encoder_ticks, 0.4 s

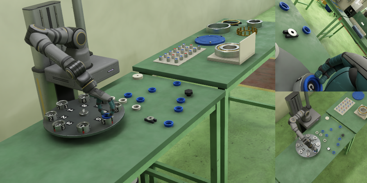R joints 87 69 69 91 -50 36 -30, 497 -255 91, 1 0 -100, 97 26 1, 23, tips 12 20 104, 20 58 105, 6 54 103. Torso joints 589. Base. Camera 1504 -1183 783, -61 68 -41, 77 63 -9
3038,2836,2834,3089,1481,2453,1707,23,12,20,104,20,58,105,6,54,103,589,0,0,2048

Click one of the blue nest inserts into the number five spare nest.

3044,2823,2842,3093,1491,2465,1707,14,13,25,103,20,55,105,5,56,104,589,0,0,2048
